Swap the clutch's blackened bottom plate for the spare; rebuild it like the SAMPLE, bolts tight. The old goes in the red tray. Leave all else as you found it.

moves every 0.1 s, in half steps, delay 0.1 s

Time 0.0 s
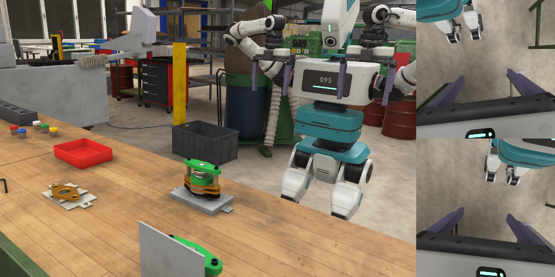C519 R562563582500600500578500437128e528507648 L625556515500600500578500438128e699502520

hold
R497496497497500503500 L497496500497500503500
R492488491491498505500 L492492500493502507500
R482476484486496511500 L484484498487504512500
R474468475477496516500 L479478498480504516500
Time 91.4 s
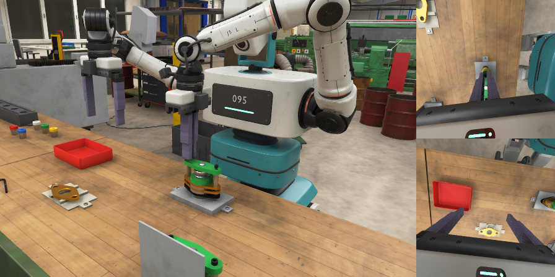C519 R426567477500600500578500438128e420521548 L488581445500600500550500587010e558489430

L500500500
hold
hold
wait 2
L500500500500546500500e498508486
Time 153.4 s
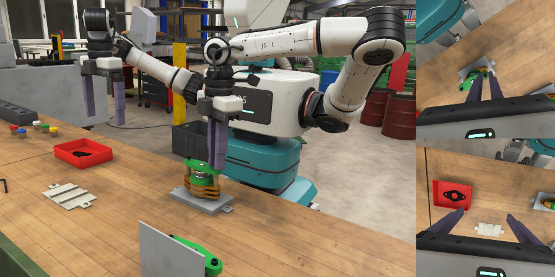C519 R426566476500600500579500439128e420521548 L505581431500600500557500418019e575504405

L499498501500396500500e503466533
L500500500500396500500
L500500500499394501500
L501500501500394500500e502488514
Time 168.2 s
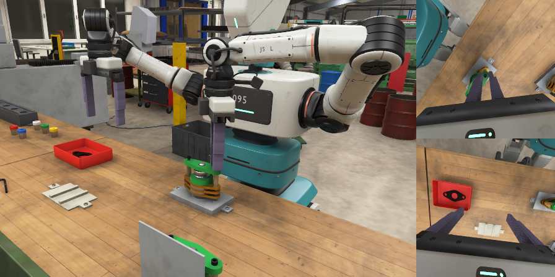C519 R426567476500600500579500439128e420521548 L505582431501600500526500404019e574508403

L500500500499392501500e508466526
L500500500499392501500
L500500500501390501500e506466533
L500500500501390501500
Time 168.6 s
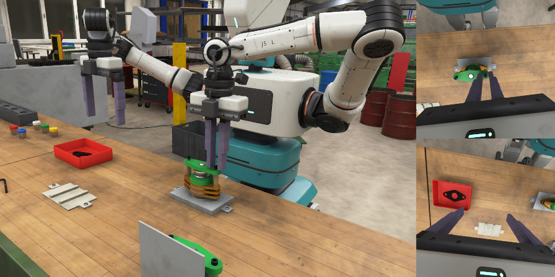C519 R426566476500600500579500439128e420521548 L505582431500600499589499454019e575501408

L500498500500390500500e502476526
L500500500500390500500
L500500500500396500500e500492508
L501500501500418500500
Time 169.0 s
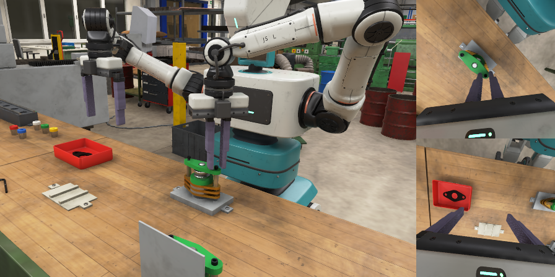C519 R426566476500600500579500439128e420521548 L505582431500600500594500534019e576495415

L500500500500442500481
L500500500500466500500
L500500500500484500500
hold
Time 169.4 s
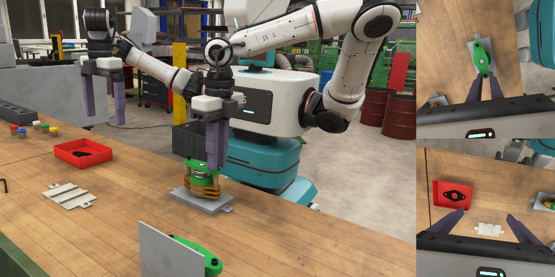C519 R426567476500600500579500439128e420521548 L505582431500600500568500573014e576493416

hold
hold
hold
L500500500500546500500
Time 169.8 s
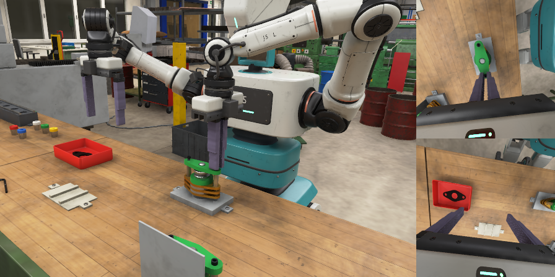C519 R426567476500600500579500439128e420521548 L505582431500600500566500575009e576493416

L500500500500592500500
L500500500500608500500
L500500500500610500500e498534466
L500500500500610500500
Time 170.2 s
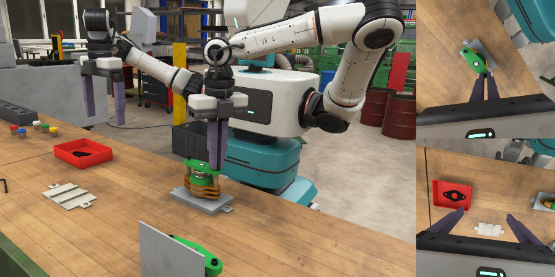C519 R426567476500600500579500439128e420521548 L505582431500600499595500530009e576499410

L500500500501610499500e497532470
L500500500501610499500
L500500500500608500500
L501500499500608500500e496530479
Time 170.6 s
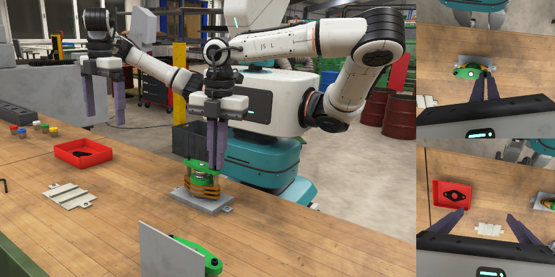C519 R426566476500600500579500439128e420521548 L505582431500600500586500449009e575506404

L501500499500610500500
L501500499500610500500
L501500499500610500500e491530484
L501500499499610499500
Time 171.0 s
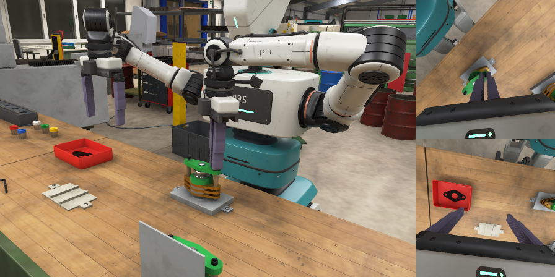C519 R426567476500600500579500439128e420521548 L505582431499600500522500402009e573513399

L501500499499610499500e492524488
L501500499499610499500
L501500499500610500500
L501500499500610500500e490526490
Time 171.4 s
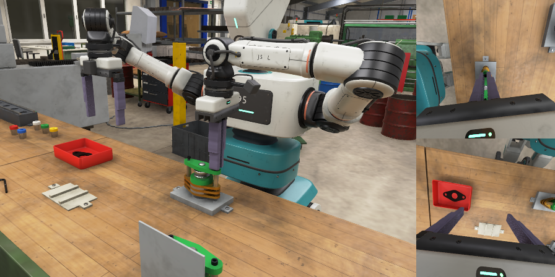C519 R426567476500600500579500439128e420521548 L505582431500600500443500418009e572519396

L501500499499610499500
L501500499499610499500e490522493
L501500499500610500500
L501500499500610500500
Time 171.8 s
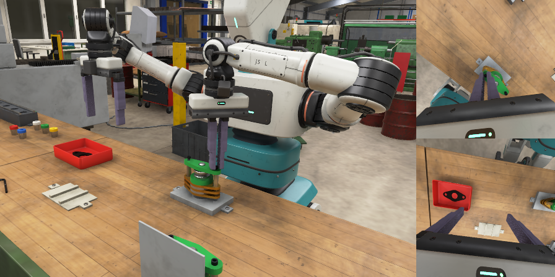C519 R426567476500600500579500439128e420521548 L505582431500600500401500487009e569525394

L501500499499610499500e492520494
L501500499499608499500
L500500497500608500500e496508498
L500500497500610500500e500500500
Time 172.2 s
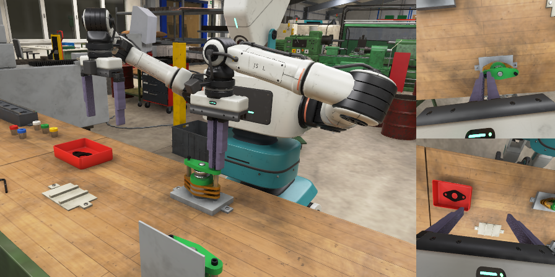C519 R426567476500600500579500439128e420521548 L505582431500600500423500564008e567531392

L500500497500610500500
L501500499500610500500e494516497
L500500500500606500500
L500500500500584500500
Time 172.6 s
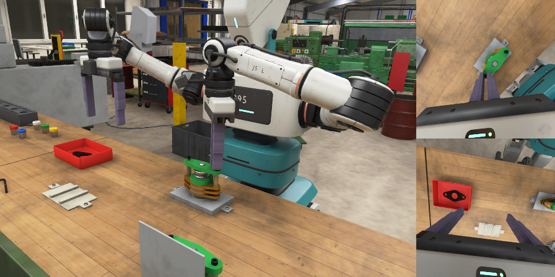C519 R426567476500600500579500439128e420521548 L505582431500600500495500600008e567533392

L500500500500558500511
L500500500500532500500
L500500500500516500500
hold
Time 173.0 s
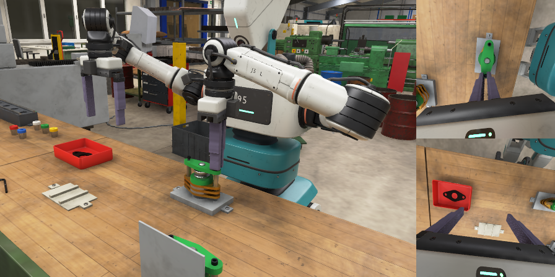C519 R426567476500600500579500439128e420521548 L505582431500600500541500591018e565536391

L500502500
hold
hold
hold
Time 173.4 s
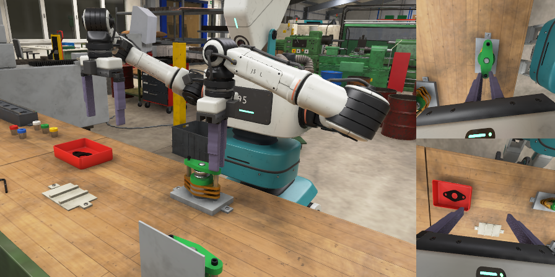C519 R426567476500600500579500439128e420521548 L505582431500600500543500590019e565537391

hold
L500500500500454500500e506482503
L500500500500408500500
L500498500499392501500
L500500500500390500500e508476506
